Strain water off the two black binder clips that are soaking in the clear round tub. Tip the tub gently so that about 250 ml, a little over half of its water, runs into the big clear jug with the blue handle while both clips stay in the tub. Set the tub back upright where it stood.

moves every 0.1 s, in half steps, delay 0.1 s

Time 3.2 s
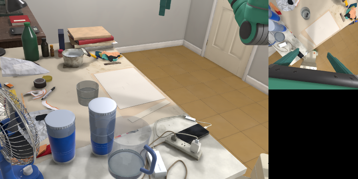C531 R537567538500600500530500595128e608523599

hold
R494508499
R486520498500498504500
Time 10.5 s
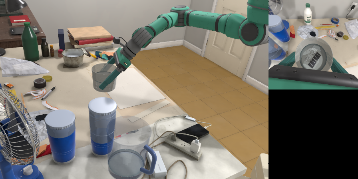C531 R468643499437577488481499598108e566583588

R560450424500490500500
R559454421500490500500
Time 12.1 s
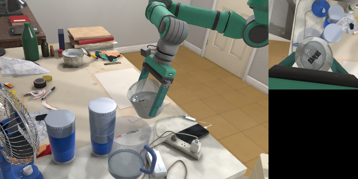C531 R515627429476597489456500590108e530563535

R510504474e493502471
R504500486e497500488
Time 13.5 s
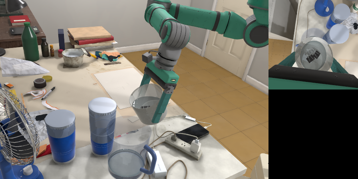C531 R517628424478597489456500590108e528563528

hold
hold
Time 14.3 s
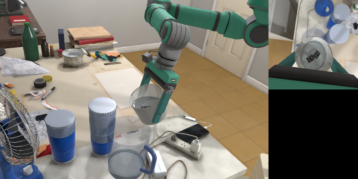C531 R517628424478597489456500590108e528563528

hold
hold
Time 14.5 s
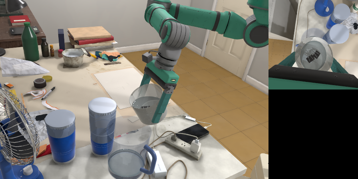C531 R517628424478597489456500590108e528563528

hold
hold
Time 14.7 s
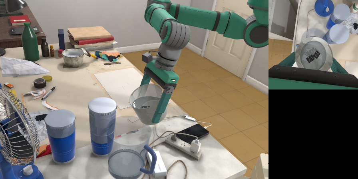C531 R517628424478597489456500590108e528563528

hold
hold
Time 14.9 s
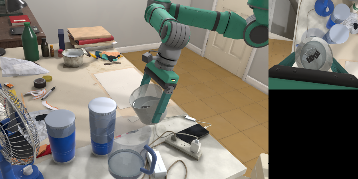C531 R517628424478597489456500590108e528563528

hold
hold
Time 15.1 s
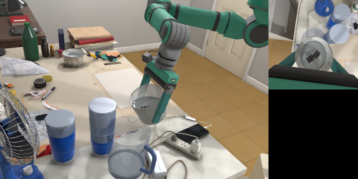C531 R517628424478597489456500590108e528563528

hold
hold
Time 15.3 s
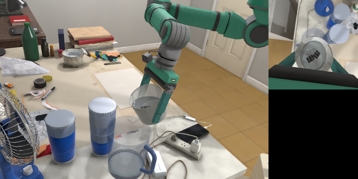C531 R517628424478597489456500590108e528563528

hold
hold
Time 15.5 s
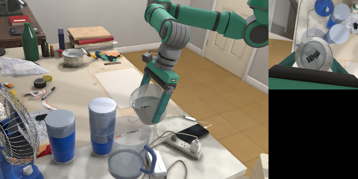C531 R517628424478597489456500590108e528563528

hold
hold
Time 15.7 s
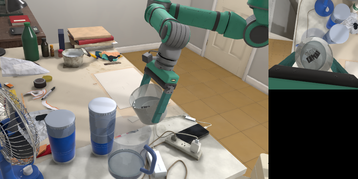C531 R517628424478597489456500590108e528563528

hold
hold
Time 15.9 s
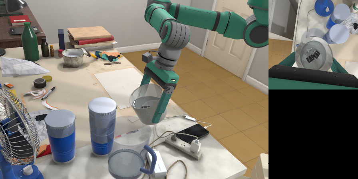C531 R517628424478597489456500590108e528563528

hold
hold
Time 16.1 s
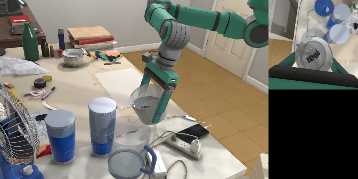C531 R517628424478597489456500590108e528563528

hold
hold
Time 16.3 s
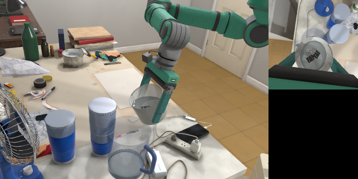C531 R517628424478597489456500590108e528563528

hold
hold
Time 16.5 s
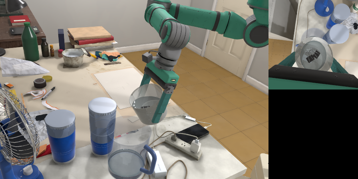C531 R517628424478597489456500590108e528563528

hold
hold
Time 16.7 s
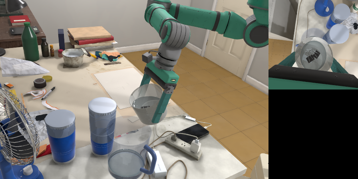C531 R517628424478597489456500590108e528563528

hold
hold
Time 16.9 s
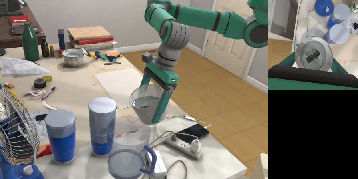C531 R517628424478597489456500590108e528563528

hold
hold
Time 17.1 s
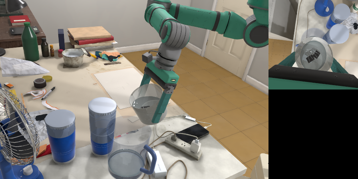C531 R517628424478597489456500590108e528563528

hold
hold
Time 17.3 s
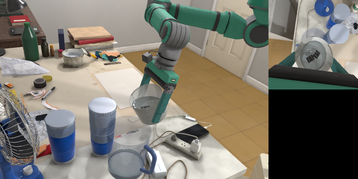C531 R517628424478597489456500590108e528563528

hold
hold
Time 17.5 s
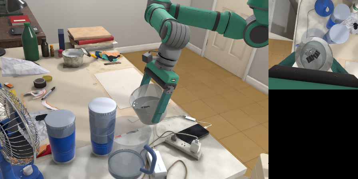C531 R517628424478597489456500590108e528563528

hold
hold
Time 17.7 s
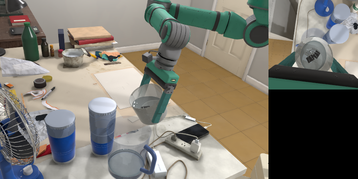C531 R517628424478597489456500590108e528563528

hold
hold
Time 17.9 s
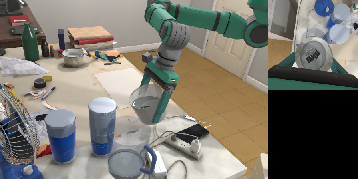C531 R517628424478597489456500590108e528563528

hold
hold
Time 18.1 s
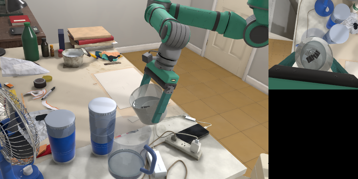C531 R517628424478597489456500590108e528563528

hold
hold
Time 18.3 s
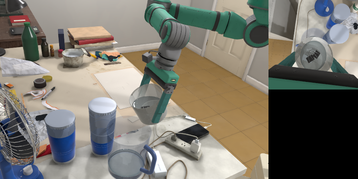C531 R517628424478597489456500590108e528563528

hold
hold
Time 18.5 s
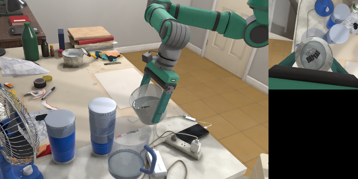C531 R517628424478597489456500590108e528563528

hold
hold
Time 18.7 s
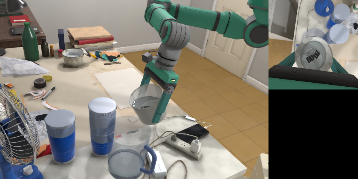C531 R517628424478597489456500590108e528563528

hold
hold
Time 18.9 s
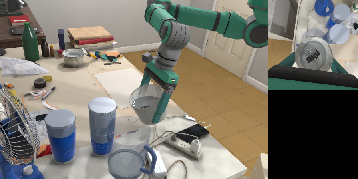C531 R517628424478597489456500590108e528563528

hold
hold
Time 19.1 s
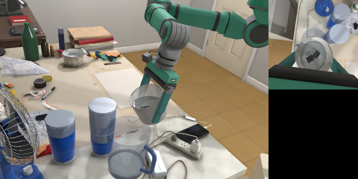C531 R517628424478597489456500590108e528563528

hold
hold
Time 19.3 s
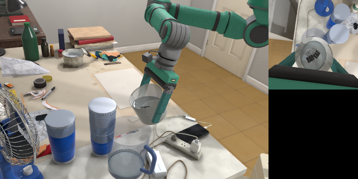C531 R517628424478597489456500590108e528563528

hold
hold
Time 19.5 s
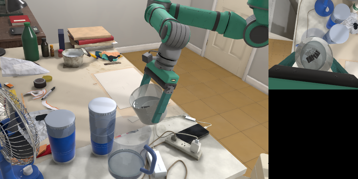C531 R517628424478597489456500590108e528563528

hold
hold
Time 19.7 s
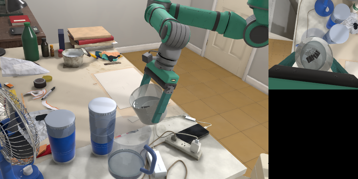C531 R517628424478597489456500590108e528563528

hold
hold
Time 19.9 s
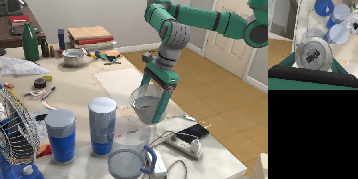C531 R517628424478597489456500590108e528563528

hold
hold
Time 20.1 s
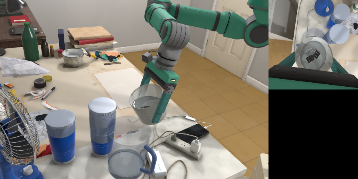C531 R517628424478597489456500590108e528563528

hold
hold
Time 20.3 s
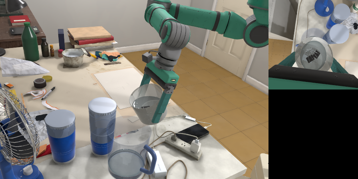C531 R517628424478597489456500590108e528563528

hold
hold
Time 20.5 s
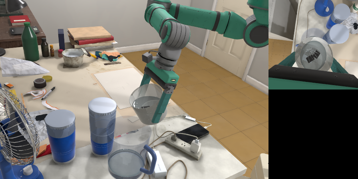C531 R517628424478597489456500590108e528563528

hold
hold
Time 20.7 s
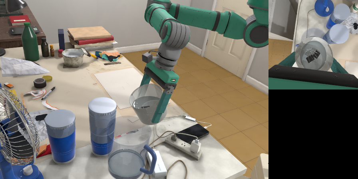C531 R517628424478597489456500590108e528563528

hold
hold
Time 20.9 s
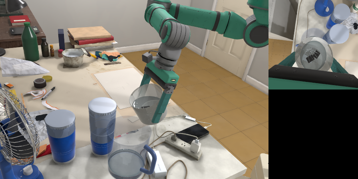C531 R517628424478597489456500590108e528563528

R500498500501500498500
R498506499504500491500
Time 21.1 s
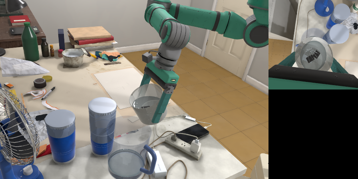C531 R517628424478597489456500590108e528563528

R495512498507500484500
R494516495509500480500
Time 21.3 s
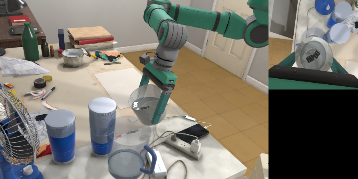C531 R517629424483598492456500590108e528564527

R494514495510500483500
R495508498509502484500
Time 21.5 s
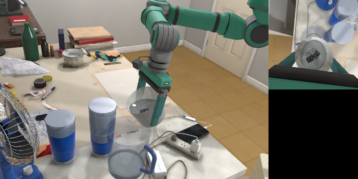C531 R516631423491599495456500590108e527565524

R498502499507502484500
R499498502506500487500
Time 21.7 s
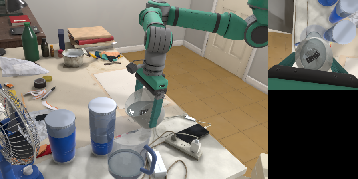C531 R515632423497600498456500590108e527566521

R500494500504500491500
R502494501503500493500
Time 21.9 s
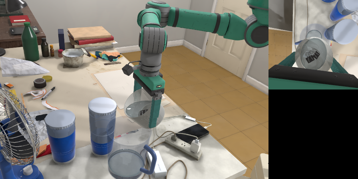C531 R515632423501600500456500590108e526566519

R502496501506500492500
R502496501505500494500
